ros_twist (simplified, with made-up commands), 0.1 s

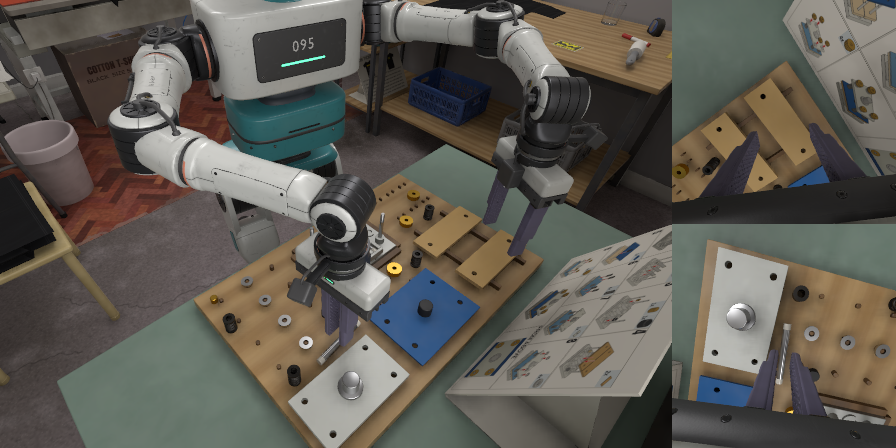R 601 -183 58, 0 0 -100, -95 -31 0, 18. L 601 164 104, 0 1 -100, 97 -26 0, 72. Base. Camera 890 -369 619, -62 38 -69, 51 86 1

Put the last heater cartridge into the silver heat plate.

right_twist: {linear: {x: -0.001, y: -0.001, z: -0.060}, angular: {x: 0.00, y: 0.00, z: 0.00}}
right_gripper: {position: 0.018}
left_twist: {linear: {x: 0.000, y: 0.000, z: 0.000}, angular: {x: 0.00, y: 0.00, z: 0.00}}
left_gripper: {position: 0.072}
cmd_vel: {linear: {x: 0.000, y: 0.000}, angular: {z: 0.00}}
